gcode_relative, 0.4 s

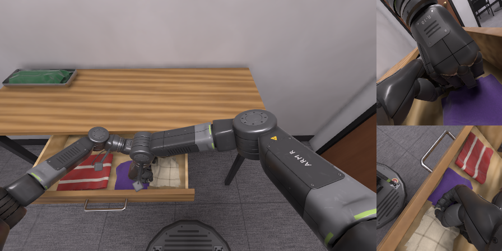R 320 148 736, 1 -40 -92, -1 92 -40, 0, tips 15 46 121, 19 58 125, 4 56 125, -13 52 122, -28 53 109. L 402 152 735, -4 -42 -91, -4 91 -41, 0, tips 16 -38 124, 21 -51 126, 4 -49 125, -12 -47 122, -28 -49 110. Base. Head 0 50. Camera 88 3 1378, 61 0 -79, 0 -100 0

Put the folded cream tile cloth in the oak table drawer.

T1 G91 G1 X0.0 Y0.0 Z0.0 A0.0 B0.0 C0.0 S29.7
T1 M100 (thumb) -3.7 -40.2 13.2
T1 M100 (index) 1.1 27.7 6.8
T1 M100 (middle) -0.5 22.0 3.9
T1 M100 (ring) 0.4 16.5 -0.5
T1 M100 (little) -0.1 14.9 0.3
T2 G91 G1 X0.0 Y0.0 Z0.0 A0.0 B0.0 C0.0 S28.5
T2 M100 (thumb) -3.4 44.8 14.1
T2 M100 (index) 1.9 -37.9 8.0
T2 M100 (middle) -0.3 -24.9 3.6
T2 M100 (ring) 0.0 -17.0 0.1
T2 M100 (little) -0.4 -19.2 0.3
